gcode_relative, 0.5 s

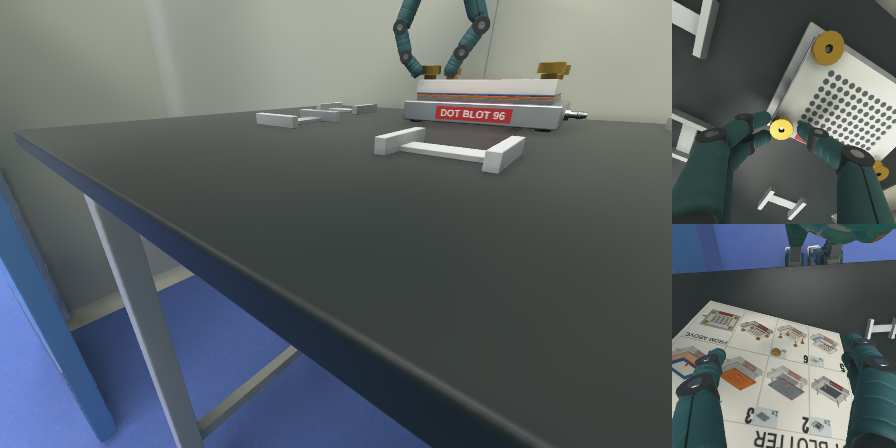R 330 -172 256, 0 0 -100, 0 100 0, 126, tips 0 -75 146, 12 74 147, -12 74 147. L 593 255 73, 0 0 -100, 45 -89 0, 28, tips 0 23 146, 12 -22 147, -12 -22 147. Base. Head 40 25. Camera 156 59 52, 69 58 -42, 64 -77 0

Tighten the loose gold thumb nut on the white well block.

T2 G91 G1 X2.4 Y1.2 Z-0.6 A-0.1 B0.0 C60.3 S27.8
